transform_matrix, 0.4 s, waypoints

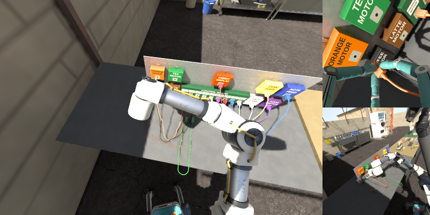R 825 -65 196, 72 -29 -63, -58 24 -78, 9, tips 0 -5 197, 13 5 199, -12 5 200. Base. Camera 417 -15 737, 45 -8 -89, -18 -98 0
matrix: -0.379 -0.582 0.719 0.825 -0.926 0.239 -0.293 -0.065 -0.001 -0.777 -0.630 0.196; gripper: 0.009; thumb: 0.000 -0.005 0.197; index: 0.013 0.005 0.199; middle: -0.012 0.005 0.200
base: 0.000 0.000 0.000

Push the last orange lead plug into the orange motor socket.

matrix: -0.357 -0.578 0.734 0.863 -0.934 0.223 -0.279 -0.065 -0.002 -0.785 -0.619 0.213; thumb: 0.000 0.007 0.193; index: -0.011 -0.006 0.189; middle: 0.011 -0.007 0.190
